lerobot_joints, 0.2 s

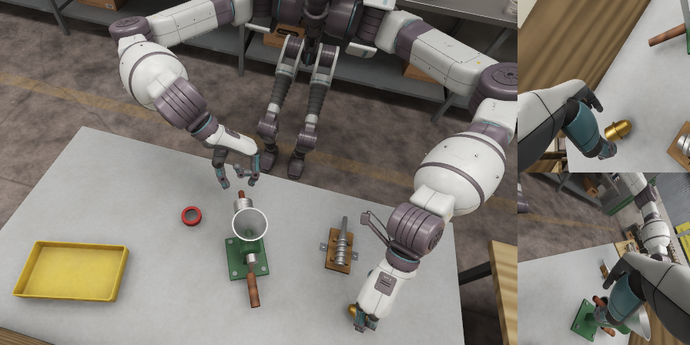R joints 123 39 -72 90 113 -71 -74, 806 -48 991, 37 17 -91, -43 91 0, 27, tips 22 25 153, 22 91 154, 9 54 93. L joints 142 43 -115 75 79 -48 17, 984 346 892, 8 27 -96, -95 31 0, 49, tips 22 -10 153, 22 -106 155, 8 -54 93. Torso joints 281. Base. Camera 1186 70 1659, -53 -10 -84, -29 96 7
{"right_j1.pos": 123.0, "right_j2.pos": 39.0, "right_j3.pos": -71.6, "right_j4.pos": 90.2, "right_j5.pos": 112.8, "right_j6.pos": -71.1, "right_j7.pos": -73.6, "right_grip.pos": 23, "right_thumb_x.pos": 21.5, "right_thumb_y.pos": 24.9, "right_thumb_z.pos": 153.4, "right_index_x.pos": 22.2, "right_index_y.pos": 90.7, "right_index_z.pos": 154.5, "right_middle_x.pos": 8.5, "right_middle_y.pos": 54.5, "right_middle_z.pos": 93.0, "left_j1.pos": 142.4, "left_j2.pos": 43.2, "left_j3.pos": -114.9, "left_j4.pos": 75.0, "left_j5.pos": 79.0, "left_j6.pos": -47.6, "left_j7.pos": 16.7, "left_grip.pos": 41, "left_thumb_x.pos": 21.6, "left_thumb_y.pos": -10.5, "left_thumb_z.pos": 153.2, "left_index_x.pos": 21.6, "left_index_y.pos": -105.9, "left_index_z.pos": 154.6, "left_middle_x.pos": 8.4, "left_middle_y.pos": -54.3, "left_middle_z.pos": 92.9, "t1.pos": 281.1, "forward.pos": 0.0, "left.pos": 0.0, "turn_left.pos": 0.0}

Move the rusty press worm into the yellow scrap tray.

{"right_j1.pos": 123.0, "right_j2.pos": 39.1, "right_j3.pos": -71.5, "right_j4.pos": 90.2, "right_j5.pos": 112.8, "right_j6.pos": -71.1, "right_j7.pos": -73.6, "right_grip.pos": 23, "right_thumb_x.pos": 21.5, "right_thumb_y.pos": 24.5, "right_thumb_z.pos": 153.0, "right_index_x.pos": 22.1, "right_index_y.pos": 90.8, "right_index_z.pos": 154.4, "right_middle_x.pos": 8.5, "right_middle_y.pos": 54.7, "right_middle_z.pos": 93.5, "left_j1.pos": 142.5, "left_j2.pos": 43.1, "left_j3.pos": -115.3, "left_j4.pos": 75.4, "left_j5.pos": 77.9, "left_j6.pos": -47.6, "left_j7.pos": 17.7, "left_grip.pos": 41, "left_thumb_x.pos": 21.6, "left_thumb_y.pos": -12.6, "left_thumb_z.pos": 153.2, "left_index_x.pos": 21.6, "left_index_y.pos": -104.4, "left_index_z.pos": 154.6, "left_middle_x.pos": 8.4, "left_middle_y.pos": -54.3, "left_middle_z.pos": 92.2, "t1.pos": 281.1, "forward.pos": 0.0, "left.pos": -0.1, "turn_left.pos": 0.0}
